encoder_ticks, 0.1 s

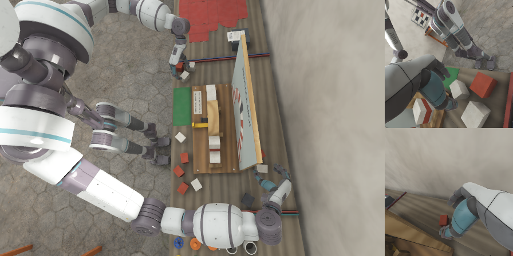R joints 47 32 -15 68 79 -74 6, 795 -285 195, -22 69 -69, 97 20 -12, 75, tips 22 10 153, 30 106 155, 6 106 154. L joints 3 67 -14 114 103 -75 -117, 401 346 92, 28 -23 -93, 63 77 0, 74, tips 21 -10 153, 30 -105 155, 6 -105 155. Torso joints 562. Base. Camera 557 -330 1024, -10 30 -95, 99 -2 -11
2586,2415,1875,2824,2951,1202,2122,75,22,10,153,30,106,155,6,106,154,2084,2815,1888,3349,3221,1194,719,74,21,-10,153,30,-105,155,6,-105,155,562,0,0,2048

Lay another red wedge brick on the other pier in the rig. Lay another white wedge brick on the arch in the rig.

2595,2370,1855,2773,2936,1225,2112,76,22,10,153,30,106,155,6,106,154,2083,2815,1888,3349,3222,1195,718,74,21,-10,153,30,-105,155,6,-106,155,562,0,0,2048
